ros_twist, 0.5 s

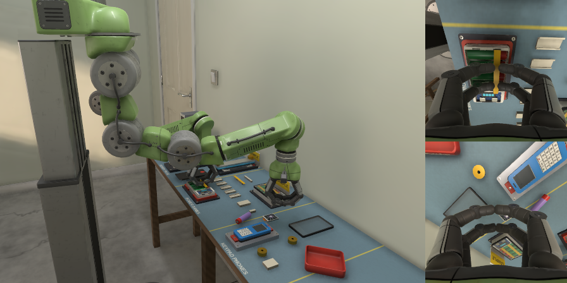R 545 -274 90, 0 0 -100, -88 48 0, 0, tips 18 -8 130, 18 4 130, -18 6 130, -18 -7 130. L 360 48 30, 0 0 -100, 98 18 0, 4, tips 18 11 131, 18 -10 131, -18 -10 131, -18 11 131. Base. Camera 115 -1043 580, 24 92 -32, 97 -26 0

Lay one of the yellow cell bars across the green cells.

right_twist: {linear: {x: -0.001, y: 0.000, z: 0.000}, angular: {x: 0.00, y: 0.00, z: 0.00}}
right_gripper: {position: 0.000}
right_thumb: {thumb_x: 0.000, thumb_y: 0.000, thumb_z: 0.000}
right_index: {index_x: 0.000, index_y: 0.000, index_z: 0.000}
right_middle: {middle_x: 0.000, middle_y: 0.000, middle_z: 0.000}
right_ring: {ring_x: 0.000, ring_y: 0.000, ring_z: 0.000}
left_twist: {linear: {x: -0.001, y: -0.001, z: -0.006}, angular: {x: 0.00, y: 0.00, z: 0.00}}
left_gripper: {position: 0.000}
left_thumb: {thumb_x: 0.000, thumb_y: 0.000, thumb_z: 0.000}
left_index: {index_x: 0.000, index_y: 0.000, index_z: 0.000}
left_middle: {middle_x: 0.000, middle_y: 0.000, middle_z: 0.000}
left_ring: {ring_x: 0.000, ring_y: 0.000, ring_z: 0.000}
cmd_vel: {linear: {x: 0.000, y: 0.000}, angular: {z: 0.000}}
